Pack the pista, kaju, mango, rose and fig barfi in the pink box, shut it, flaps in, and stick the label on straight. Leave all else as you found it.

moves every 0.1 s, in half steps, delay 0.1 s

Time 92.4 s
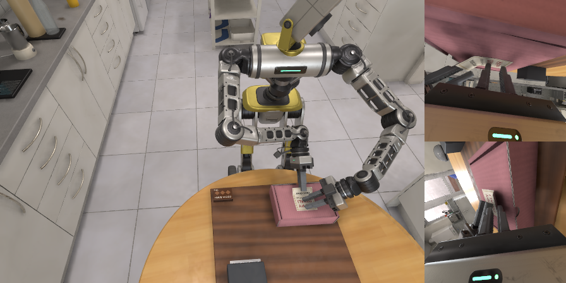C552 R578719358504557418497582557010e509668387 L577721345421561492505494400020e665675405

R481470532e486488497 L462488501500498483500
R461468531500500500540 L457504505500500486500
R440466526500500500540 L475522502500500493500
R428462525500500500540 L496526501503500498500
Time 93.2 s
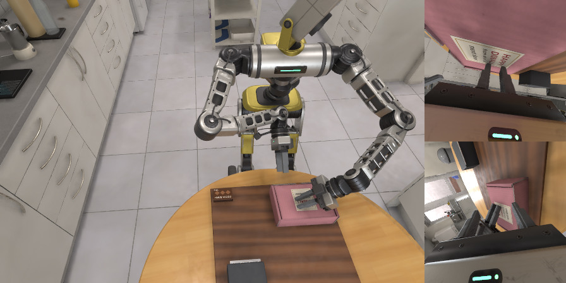C552 R557705370505558418497582557070e490661389 L571722346428569496505499400020e660672399

R482490505 L496488544e527484511
R497498502 L498506550
L501524526
L500526507497500499500
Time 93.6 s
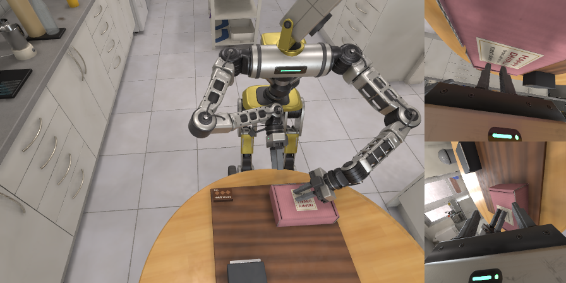C552 R554703371505558418497582557070e485658390 L571721353428569496505499400020e664669401

L500516500492500498500
L504508502493500497500
L504494502496500498500
L514486503
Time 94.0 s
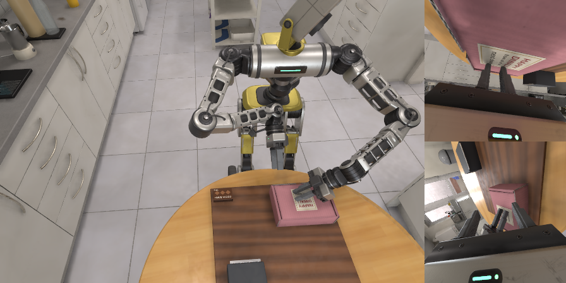C552 R554703371505558418497582557070e485658390 L571722353428569492506495400020e665670402

L534486501
L542502501
L523522502
L506526501504500499500
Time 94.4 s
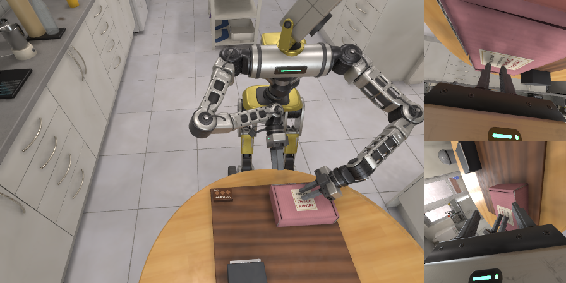C552 R554703371505558418497582557070e485658390 L577721354428569492506494400020e669669405

L500516500509500499500
L503508501511502498500
L501492502
L513486501
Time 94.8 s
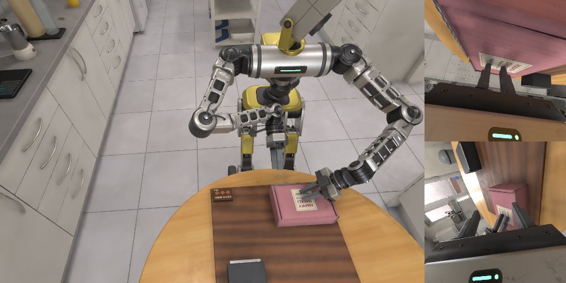C552 R554703371505558418497582557070e485658390 L577722354428569496505499400020e668670405

L534486501
L540504502e524490518
L523524502
L506526501497500499500
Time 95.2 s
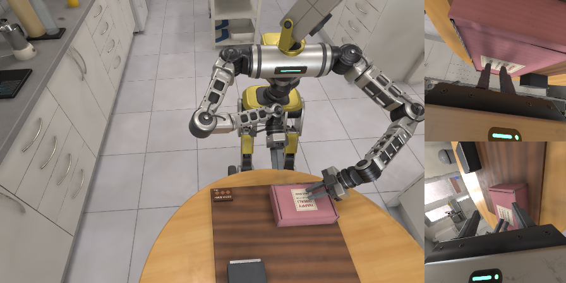C552 R554703371505558418497582557070e485658390 L583721354428570496505499400020e671669407

L499516503493500500500
L502508503492500498500
L501492502
L502486484
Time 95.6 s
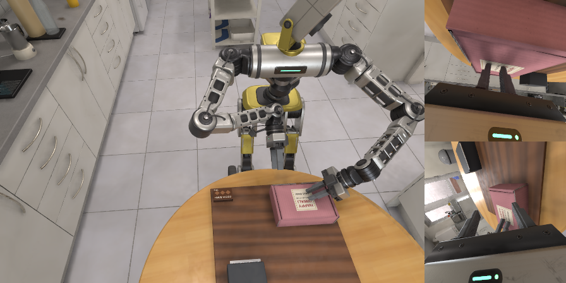C552 R554703371505557418497582557070e485658390 L583722354428569492505494400020e672669408

L501484456
L501502451
L501522473
L500526493503498501500
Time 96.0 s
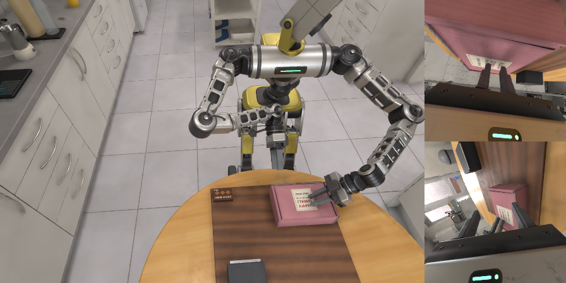C552 R554703371504558418497582558070e485658390 L583721347428569493505494400020e669669405

L502516499509498499500
L501516502511500498500
hold
hold
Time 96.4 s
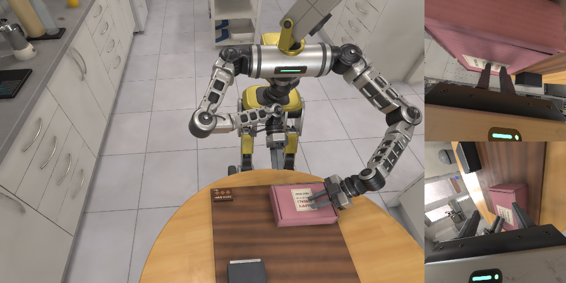C552 R554703371505557418497582557070e485658390 L583722346427569495505498400020e667671404

L503516505
hold
hold
hold
R501500497
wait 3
R499502498 L502508503
L505498504
L513478505
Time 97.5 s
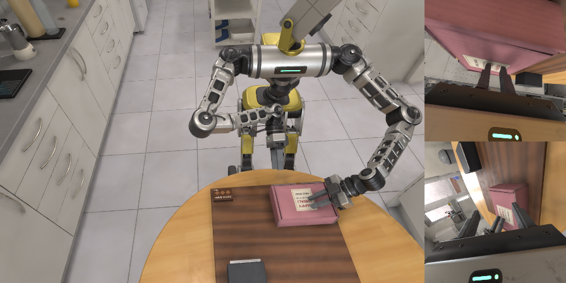C552 R554703371505557418497582557070e485658390 L583722346428569495505498400020e667671404

L526458506502500499540
L553452510500500500540e539468522
L578456515500500500538e549470537
L593460519e553470546
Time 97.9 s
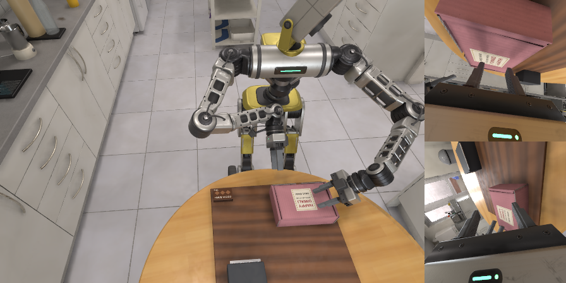C552 R554703371505558418497582557070e485658390 L589715347428570495506499400060e672666407

L596462520
L594464518
L587466518
L565476514
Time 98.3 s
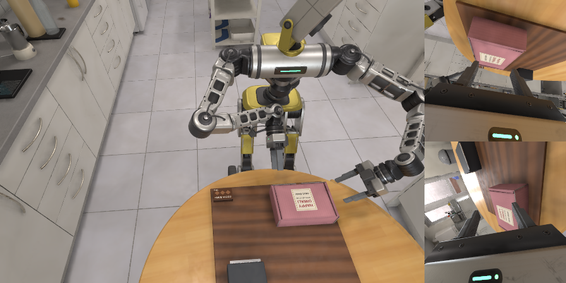C552 R554703371505558418497582558070e485658390 L609707351428570495506499400069e683661417

L540484509
L518492502
L507498500
hold
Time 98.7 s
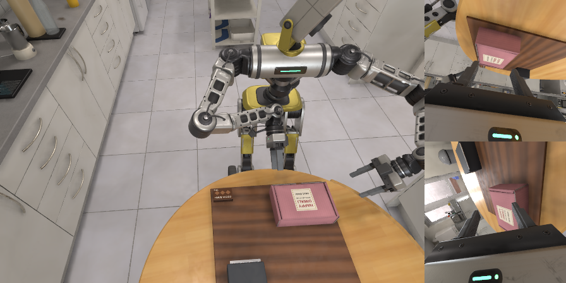C552 R554703371505558418497582557070e485658390 L620703353428570495506499400069e687658422

hold
hold
hold
hold
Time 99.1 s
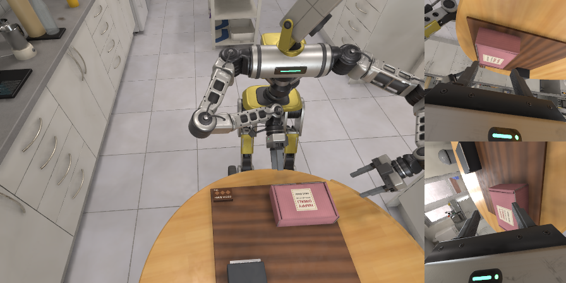C552 R554703371505558418497582557070e485658390 L620703353428570495506499400069e687658422

hold
hold
hold
hold
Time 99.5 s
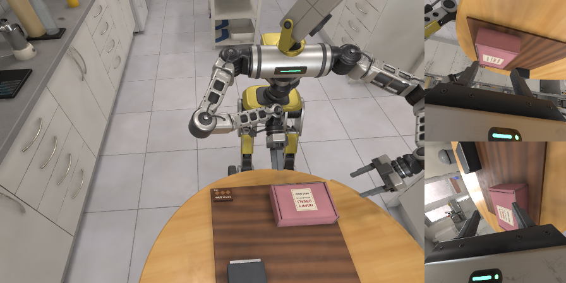C552 R554703371505558418497582557070e485658390 L620703353428570495506499400069e687659422

done
